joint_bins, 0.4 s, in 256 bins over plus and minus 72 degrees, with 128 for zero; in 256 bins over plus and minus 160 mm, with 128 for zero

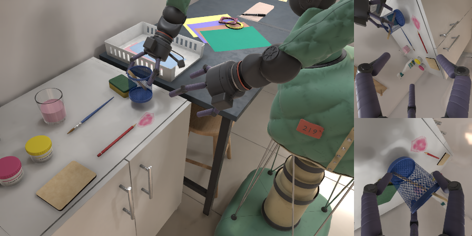R joints 83 11 39 98 86 42 -133, 259 -580 87, 71 -2 -70, 38 85 36, 93. L joints -42 18 70 64 83 19 -35, 377 -335 216, 8 -77 -63, 0 64 -77, 102. Torso joints 245. Camera 872 -52 656, -63 -39 -67, -56 83 5

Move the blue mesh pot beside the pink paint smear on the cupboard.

128 132 131 124 131 128 124 217 112 141 146 100 165 124 109 255 128
